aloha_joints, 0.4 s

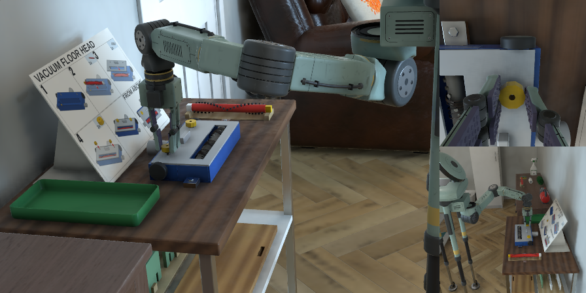R joints -63 108 87 104 -108 -89 -131, 704 78 75, 0 0 -100, 100 -1 0, 25. Torso joints 549. Base. Camera 123 1524 696, 28 -88 -38, -96 -27 -8
[-1.105, 1.878, 1.512, 1.823, -1.878, -1.550, -2.285, 0.21, 0.549, 0.000, 0.000, 0.000]

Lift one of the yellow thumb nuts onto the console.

[-1.102, 1.854, 1.439, 1.802, -1.872, -1.628, -1.912, 0.00, 0.549, 0.000, 0.000, 0.000]
